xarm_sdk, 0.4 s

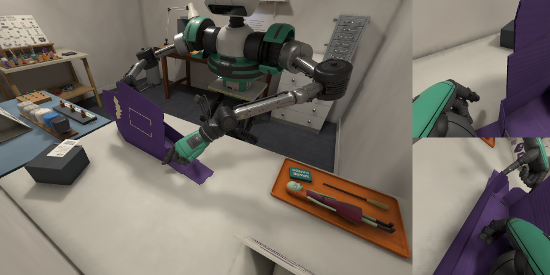R 516 -126 797, 1 1 -100, 17 99 1, 79, tips 15 0 124, 23 95 125, 6 93 125, -10 40 67, -21 39 60. L 579 103 837, -8 -52 -85, -99 15 0, 67, tips 19 10 124, 15 -101 125, 6 -44 74, -10 -40 66, -21 -39 59. Base. Camera 917 464 1272, -66 -47 -59, -60 80 3
right.set_servo_cartesian([515.5, -125.5, 796.8, 179.5, 0.6, 170.4])
right.set_gripper_position(696)
right.move_thumb(14.5, 0.1, 124.4)
right.move_index(23.5, 94.6, 124.9)
right.move_middle(6.0, 92.9, 125.2)
right.move_ring(-9.6, 39.9, 66.5)
right.move_little(-21.4, 38.6, 59.8)
left.set_servo_cartesian([579.2, 103.3, 837.0, 180.0, -31.9, -98.5])
left.set_gripper_position(596)
left.move_thumb(19.1, 9.8, 123.9)
left.move_index(15.4, -101.4, 125.1)
left.move_middle(6.5, -43.6, 74.2)
left.move_ring(-9.8, -39.9, 65.9)
left.move_little(-21.5, -39.3, 59.2)
base.move(0.0, 0.0, 0.0)

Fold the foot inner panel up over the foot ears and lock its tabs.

right.set_servo_cartesian([514.6, -126.9, 779.1, 181.8, -0.6, 170.2])
right.set_gripper_position(763)
right.move_thumb(16.5, 0.2, 124.4)
right.move_index(23.4, 94.6, 124.9)
right.move_middle(4.0, 108.9, 126.1)
right.move_ring(-9.6, 39.9, 66.3)
right.move_little(-21.0, 38.6, 59.0)
left.set_servo_cartesian([572.6, 127.9, 846.0, 180.4, -22.9, -114.6])
left.set_gripper_position(616)
left.move_thumb(16.0, 12.1, 123.3)
left.move_index(16.1, -105.6, 123.7)
left.move_middle(6.5, -43.7, 73.7)
left.move_ring(-9.8, -39.9, 65.7)
left.move_little(-21.3, -39.3, 59.2)
